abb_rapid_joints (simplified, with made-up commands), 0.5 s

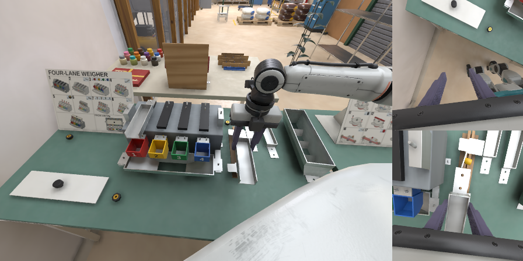R joints 88 77 -91 125 88 -87 80, 356 -330 938, 0 0 -100, -54 -84 0, 50. L joints 127 78 -101 125 111 -106 50, 319 336 1091, 0 -1 -100, 1 -100 1, 61. Torso joints 389. Base. Head -27 46. Camera 142 -36 1358, 61 -32 -72, -46 -89 0
T_ROB_R: MoveAbsJ [88.1,77.2,-91.3,124.7,87.8,-87.4,80.1], v10, fine, tool0;
T_ROB_R: g_MoveTo 49.8;
T_ROB_L: MoveAbsJ [127.3,78.5,-101.3,125.2,111.3,-105.9,49.5], v10, fine, tool0;
T_ROB_L: g_MoveTo 60.8;
Set_torso [388.7];
Set_base [0.0,0.0,0.0];
Set_head [-27.2,46.3];

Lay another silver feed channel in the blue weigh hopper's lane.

T_ROB_R: MoveAbsJ [88.0,77.7,-91.2,124.9,88.0,-87.4,79.8], v20, fine, tool0;
T_ROB_R: g_MoveTo 45.8;
T_ROB_L: MoveAbsJ [127.2,78.2,-101.3,125.0,111.2,-105.9,49.5], v20, fine, tool0;
Set_base [0.0,0.0,1.0];
